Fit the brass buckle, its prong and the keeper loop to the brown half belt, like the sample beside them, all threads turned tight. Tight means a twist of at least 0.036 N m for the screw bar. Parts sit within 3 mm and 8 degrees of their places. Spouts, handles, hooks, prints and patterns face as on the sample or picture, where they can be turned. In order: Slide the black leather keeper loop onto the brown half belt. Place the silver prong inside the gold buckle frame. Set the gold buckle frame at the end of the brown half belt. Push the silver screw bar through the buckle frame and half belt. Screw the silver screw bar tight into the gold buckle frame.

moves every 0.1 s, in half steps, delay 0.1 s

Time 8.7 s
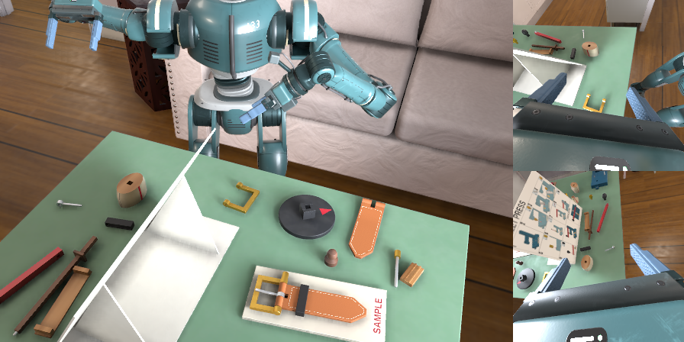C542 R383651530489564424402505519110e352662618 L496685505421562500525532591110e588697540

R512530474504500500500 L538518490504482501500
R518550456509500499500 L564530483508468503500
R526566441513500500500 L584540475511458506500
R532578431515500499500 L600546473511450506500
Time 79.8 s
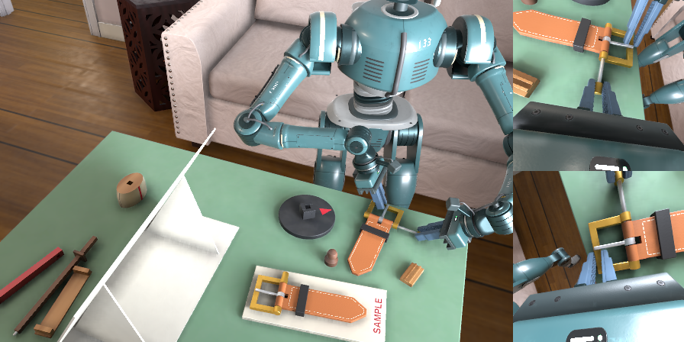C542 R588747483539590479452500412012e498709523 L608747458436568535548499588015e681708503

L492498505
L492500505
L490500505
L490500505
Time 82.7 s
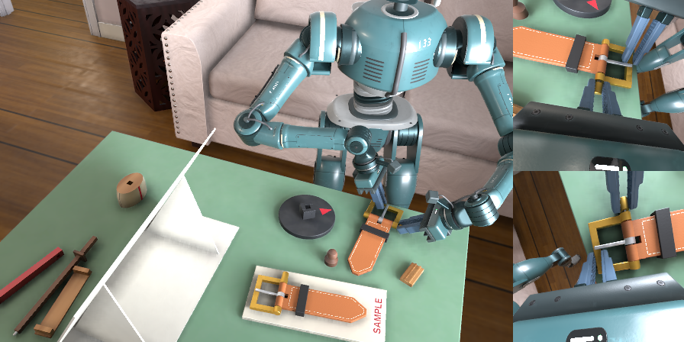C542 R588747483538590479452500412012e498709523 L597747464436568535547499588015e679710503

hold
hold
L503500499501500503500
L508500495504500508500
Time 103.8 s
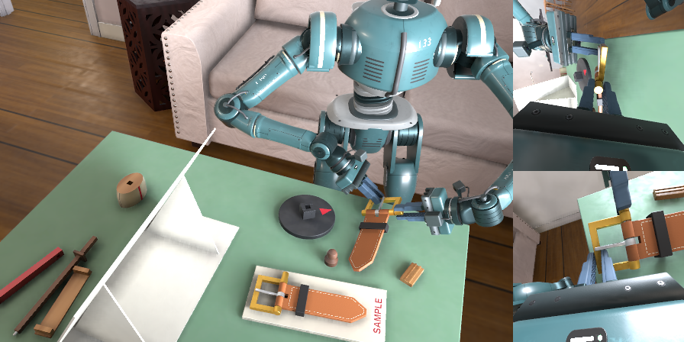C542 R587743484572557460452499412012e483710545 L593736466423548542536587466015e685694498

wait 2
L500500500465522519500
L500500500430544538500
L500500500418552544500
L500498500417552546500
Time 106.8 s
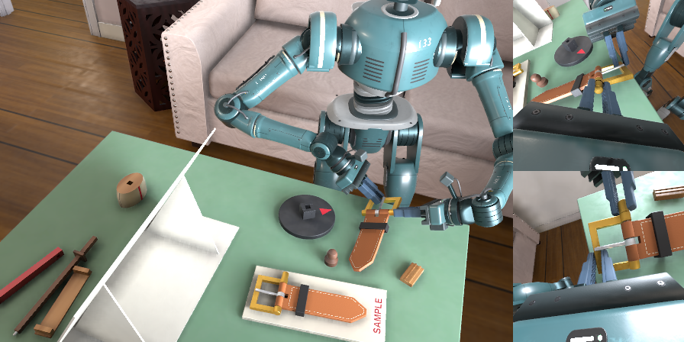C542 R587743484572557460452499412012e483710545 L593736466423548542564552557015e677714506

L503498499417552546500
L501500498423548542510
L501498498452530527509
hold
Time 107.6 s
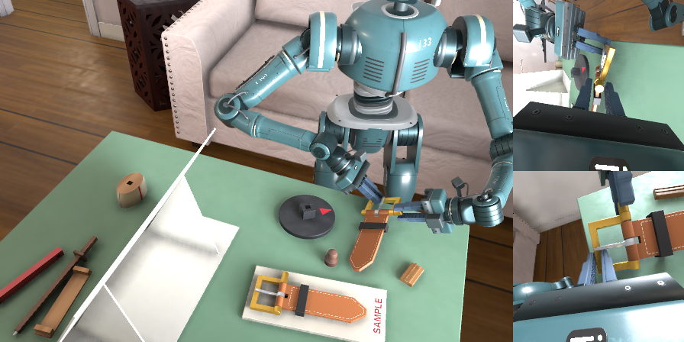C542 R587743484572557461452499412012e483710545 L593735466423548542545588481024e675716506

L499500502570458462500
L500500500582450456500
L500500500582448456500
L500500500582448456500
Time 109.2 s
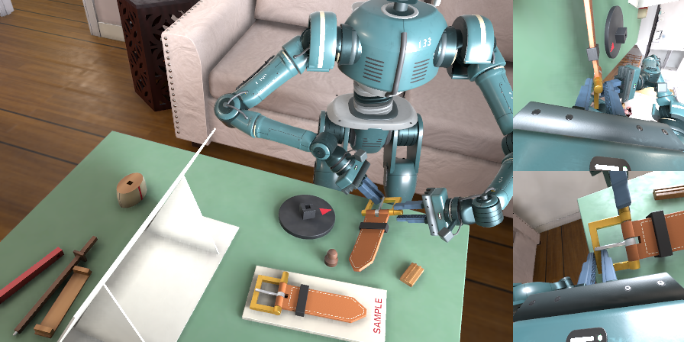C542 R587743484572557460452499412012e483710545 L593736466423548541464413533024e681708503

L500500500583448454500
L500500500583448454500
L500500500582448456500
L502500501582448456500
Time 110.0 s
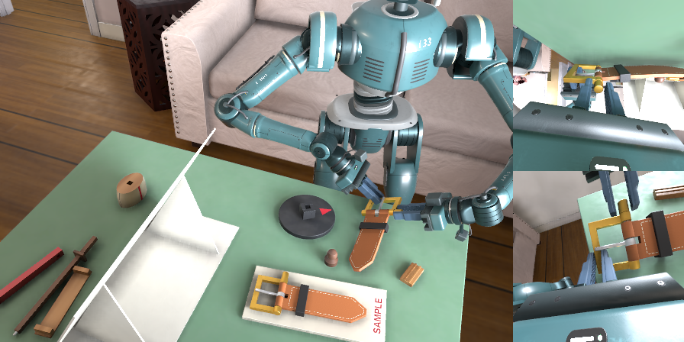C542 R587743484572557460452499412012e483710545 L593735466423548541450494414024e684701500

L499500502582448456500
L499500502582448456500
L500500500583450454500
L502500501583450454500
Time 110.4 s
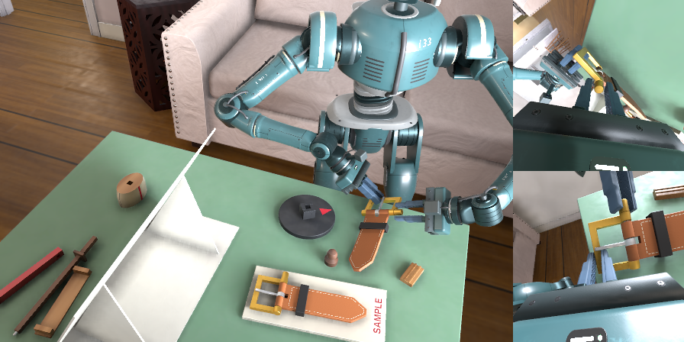C542 R587743484572557460452499412012e483710545 L593735466423548541494559420024e684699499

L500500500577452458500
L500500500548470475500
L500500500518490492500
L500500500503498499500
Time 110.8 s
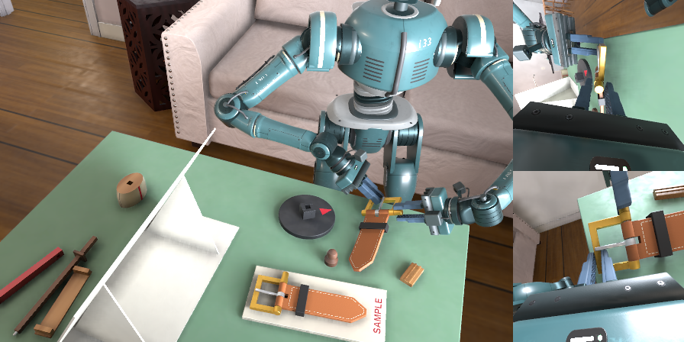C542 R587743484572557460452499412012e483710545 L593736466423548542535587464024e684695498

L500500500500500500476
hold
hold
hold
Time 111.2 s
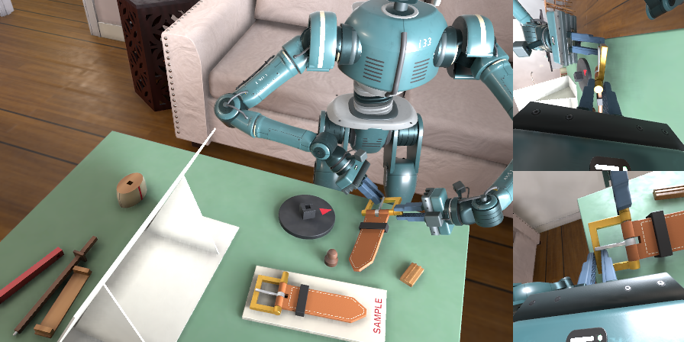C542 R587743484572557460452499412012e483710545 L593736466423548542536587466015e684695498

hold
hold
L500498500465522519500
L500498500430544538500
L500500500418550544500
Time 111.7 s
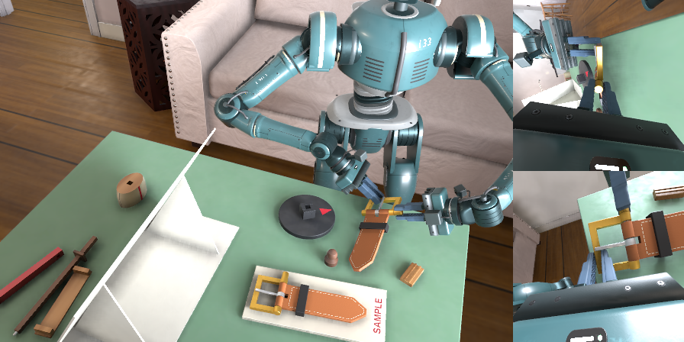C542 R587743484572557460452499412012e483710545 L593735466423548542523582447015e684695498

L500500500417550546500
L500500500417552546500
L500500500417552546500
L500500500417550546500
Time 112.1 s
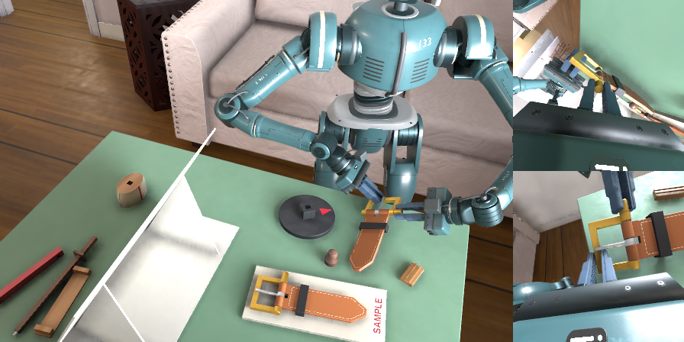C542 R587743484572557460452499412012e483710545 L593736466423548542472533410015e684700500

L500498500417550546500
L500498500417550546500
L500498500422548544500
L500500500441538534500
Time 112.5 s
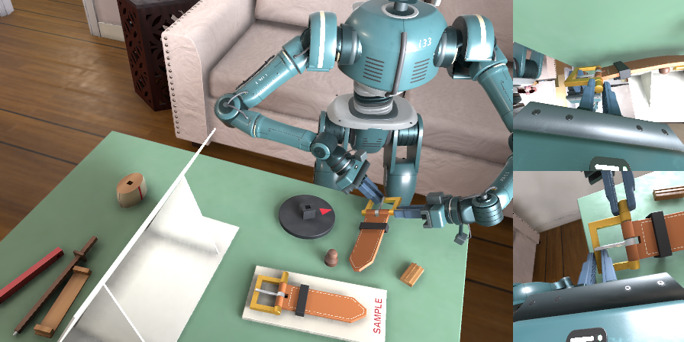C542 R587743484572557460452499412012e483710545 L593736466423548541440465429015e683704501

L500500500460524522500
L500500500470518517500
L500498500473516516500
L501498498473516516500
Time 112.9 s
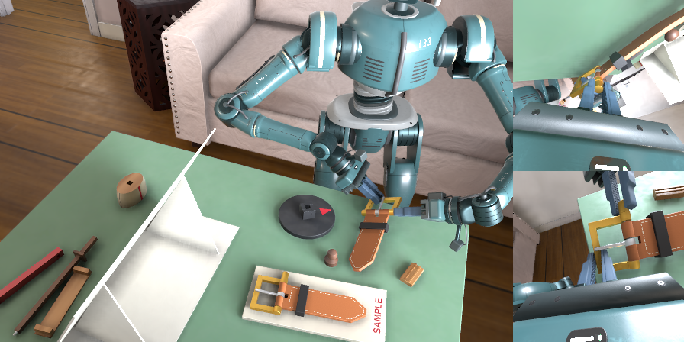C542 R587743484572557460452499412012e483710545 L593736466423548541437436456015e682706502

L501498498470520519500
L500500500451532529500
L500498500433540537500
L500498500443534532500
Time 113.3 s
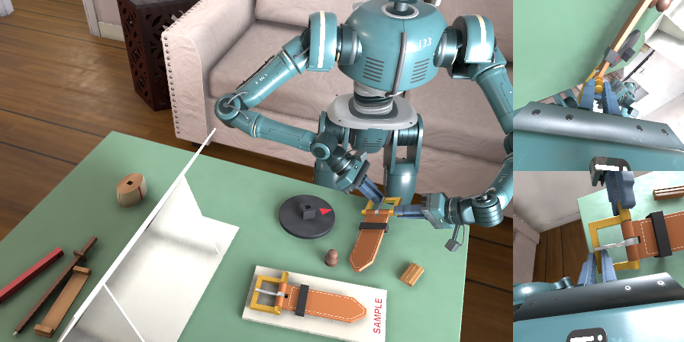C542 R587743484572557460452499412012e483710545 L593736466423548541444417493015e681707503

L500498500462524522500
L500498500470518517500
L500498500473518516500
L500498500475518516500
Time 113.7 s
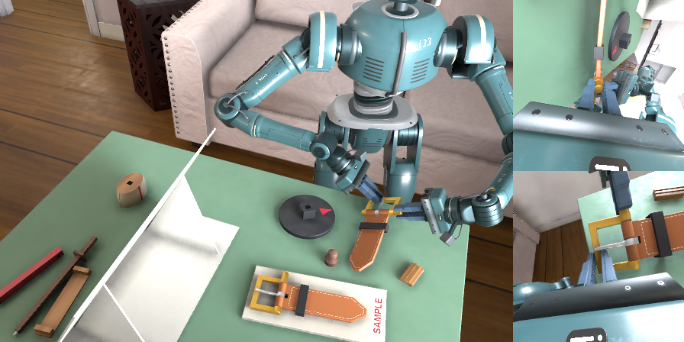C542 R587743484572557460452499412012e483710545 L593735466423548541460413528015e681709503

L500500500470518519500
L500500500451530529500
L501498498433542537500
L501498498443536532500
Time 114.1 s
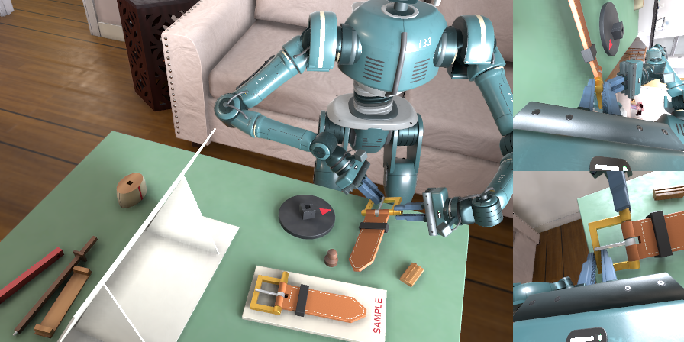C542 R587743484572557460452499412012e483710545 L593736466423548542484422560015e680710504

L500498500462524522500
L500498500470518517500
L500498500472518517500
L500498500475518516500
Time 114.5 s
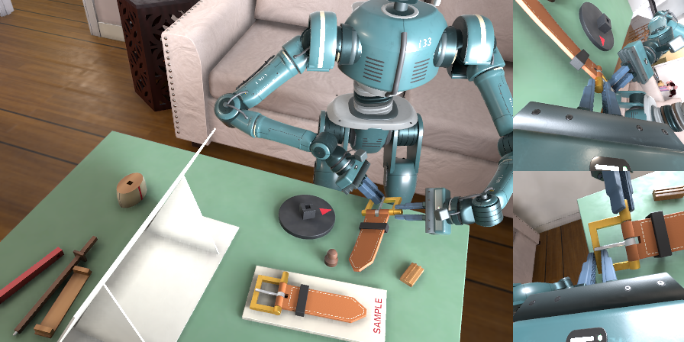C542 R587743484572557460452499412012e483710545 L593736466423548542509443582015e679711504

L500498500470518519500
L502498501451530529500
L502498501430544540500
L501498498419550545500
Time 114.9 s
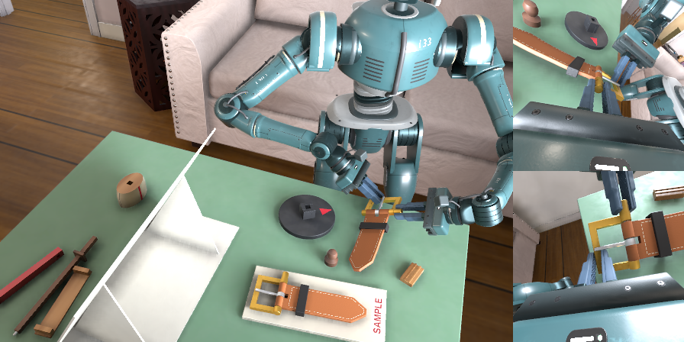C542 R587743484572557460452499412012e483710545 L593736466423548542534476591015e679712505

L501498498417552546500
L500498500417552546500
L500500500417552546500
L502500501417552546500
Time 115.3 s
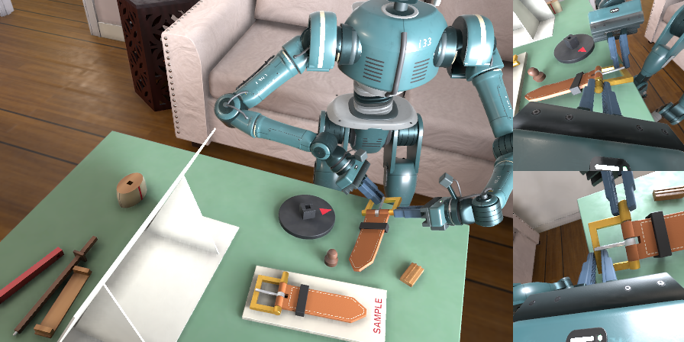C542 R587743484572557460452499412012e483710545 L593735466423548542562544564015e677714505

R500498500 L500500500532480482500
hold
hold
L500500500
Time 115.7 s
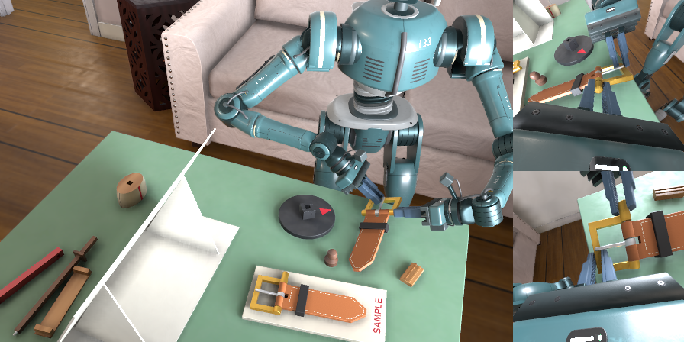C542 R587743484572557460452499412012e483710545 L593736466423548542561538569014e677714505

hold
L500500500485508507500
L500500500460524522500
L500500500444534531500
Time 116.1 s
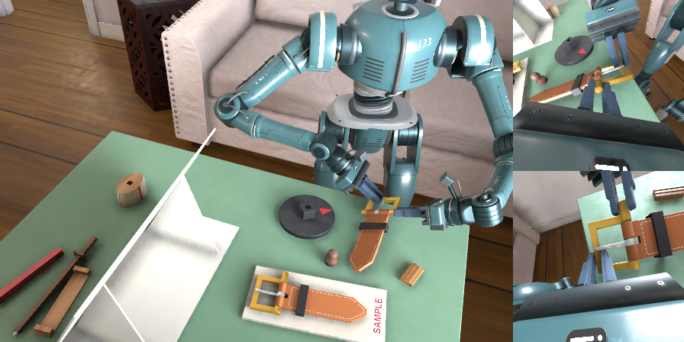C542 R587743484572557460452499412012e483710545 L593735466423548542563546563014e677714506

L500500500439536533500
L500500500452528525500
L500500500476514513500
hold
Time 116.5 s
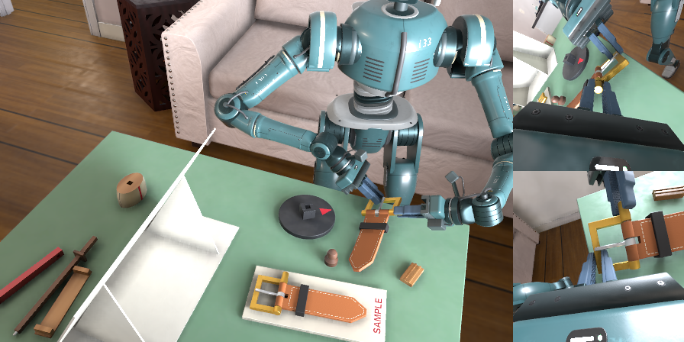C542 R587743484572557460452499412012e483710545 L593735466423548541561575526015e676715506

hold
L500500500500500500511
hold
hold
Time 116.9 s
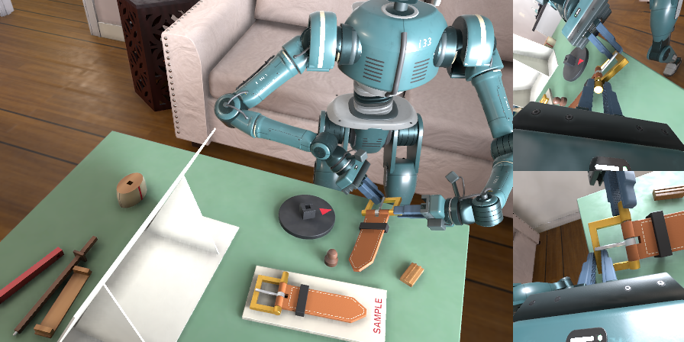C542 R587743484572557460452499412012e483710545 L593736466423548542560576525022e676715506

R500500500498500499500
L503498499
L513492494
R500498500 L526482486
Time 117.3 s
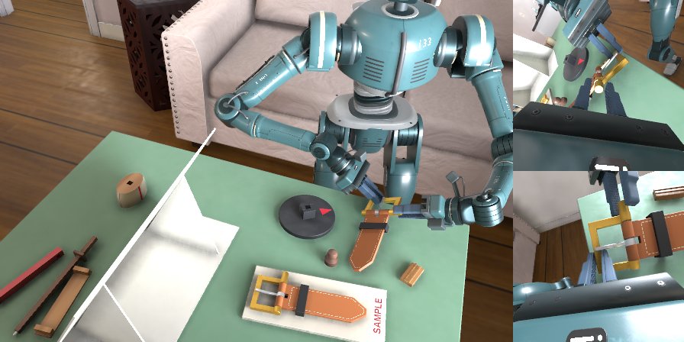C542 R587743484572557460452499412012e483710545 L593735466423548542560576524026e676715506

R500498500500500504500 L537468480
R501500498503500510500 L542458477
R503502499506500513500 L540454478
R503504499509500516500 L534456483
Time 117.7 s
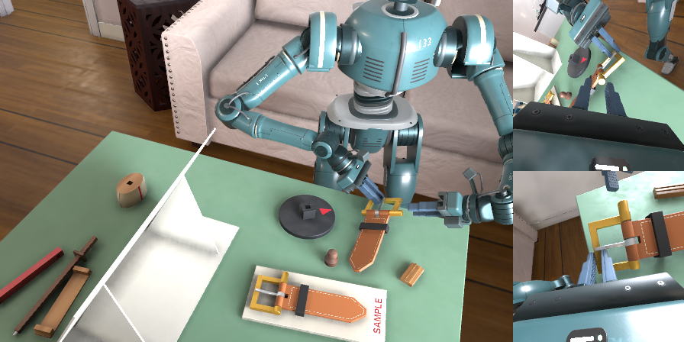C542 R587743484569561461452498412012e483710544 L601728462423548541560576525026e679711504

R503504499511500517500 L524464487
R503504499510500519500 L516476491
R503504499511500521500 L508488496
R503506497511500521500 L503496499
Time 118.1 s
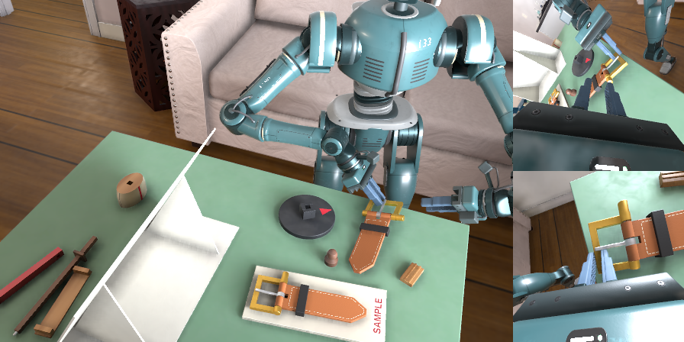C542 R587744483560573467452499412012e487711537 L606721459423548541560576525026e681707503

R503506497511500521500
R503504499512500519500
R503504499510500519500
R503504499509500516500
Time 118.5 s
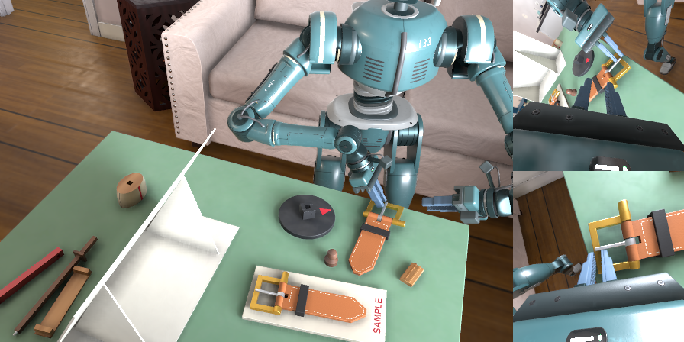C542 R588746483547584475452500412012e493710529 L606721459423548541560576525026e682707503

R500504500506500513500
R500502500505500510500
hold
hold
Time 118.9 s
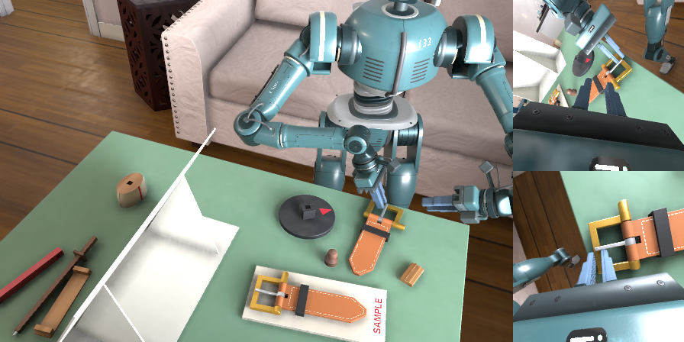C542 R588746483539590479452500412012e498710523 L606721459423548541560576525026e681707503

hold
R500500500
R500502500
R500506500
R500508500
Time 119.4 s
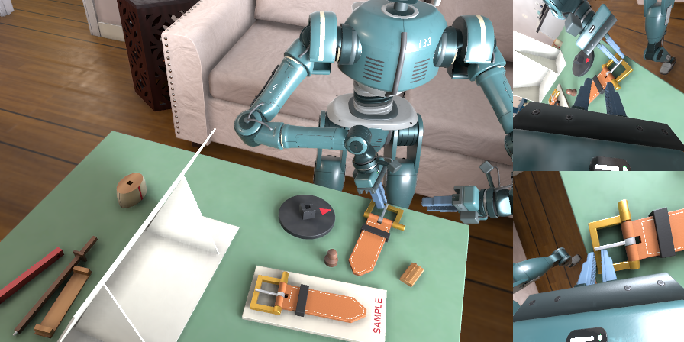C542 R588747483539590479452500412012e498710523 L606721459423548541560576525026e681707503

R500498500
hold
hold
hold
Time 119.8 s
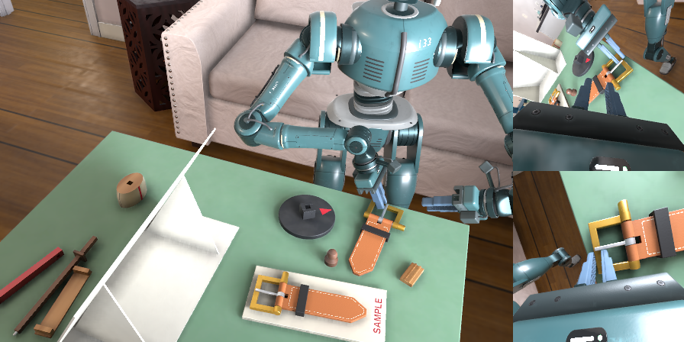C542 R588747483539590479452500412012e498710523 L606721459423548542560576525026e681707503

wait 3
R499500502
hold
R499500502500500500510
R500500500500500500509
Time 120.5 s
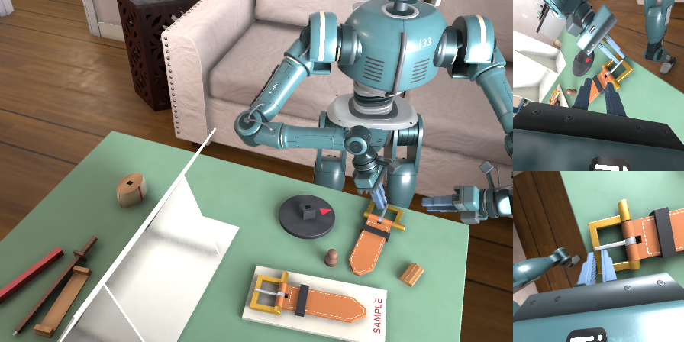C542 R588747483539590479452500412012e498710523 L606721459423548541560576525026e681707503

hold
hold
R500498500
R497482501
R494462504
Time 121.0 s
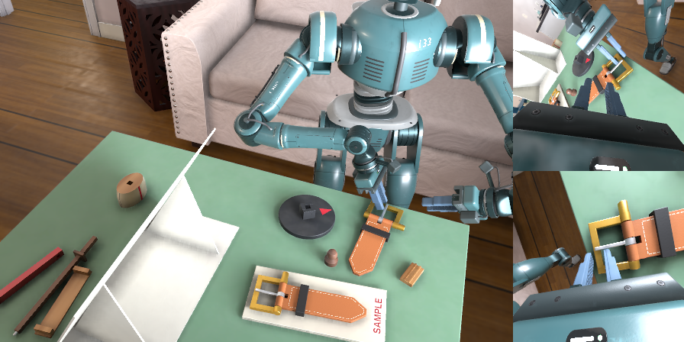C542 R588746483539590479452500412021e498710523 L606721459423548541560576525026e681707503

R484448509
R476442513
R474446514
R476454514
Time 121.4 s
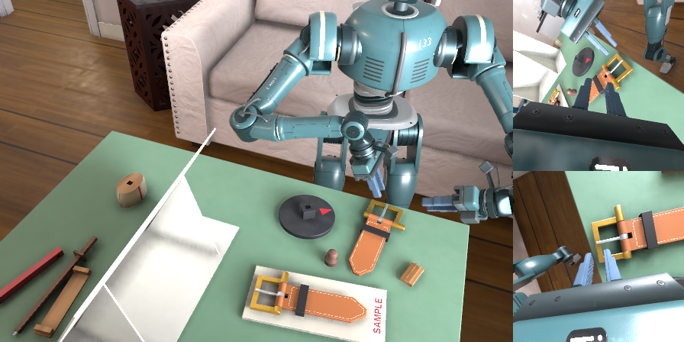C542 R585735485539589479452500412021e495705523 L606721459423548541560576525026e681707503

R479466509
R487478506
hold
hold
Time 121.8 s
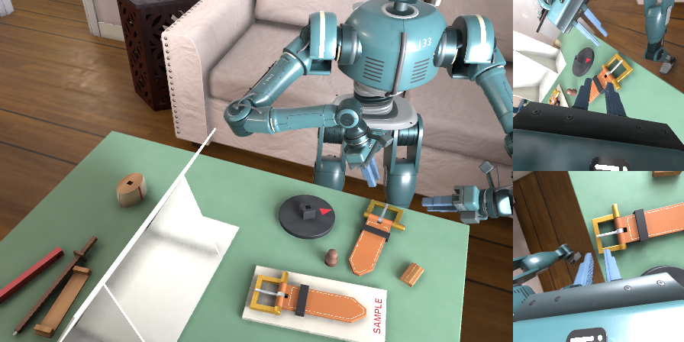C542 R581728487539590479452500412021e491701524 L606721459423548541560576525026e681707503

R500500500
hold
hold
hold
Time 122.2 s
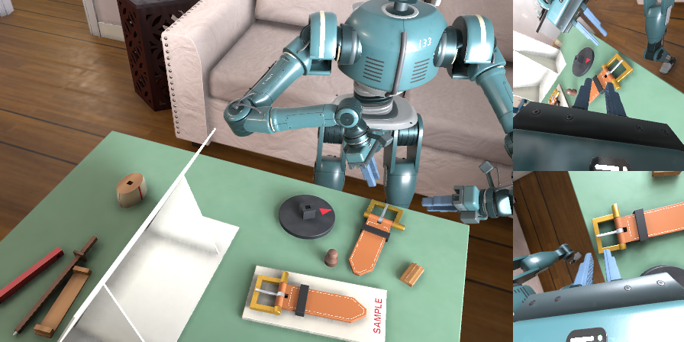C542 R581728487539590479452500412021e491701524 L606721459423548541560576525026e681707503

hold
hold
hold
hold
